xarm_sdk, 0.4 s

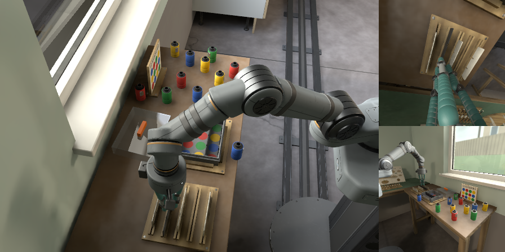R 611 256 79, 0 -1 -100, -49 -87 1, 21. Base. Camera 473 742 1046, 11 -63 -77, -98 -19 1
arm.set_servo_cartesian([610.9, 255.5, 79.0, 179.6, -0.1, -29.5])
arm.set_gripper_position(142)
base.move(0.0, 0.0, 0.0)

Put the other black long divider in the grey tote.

arm.set_servo_cartesian([615.3, 265.1, 47.0, 180.3, -0.3, -30.1])
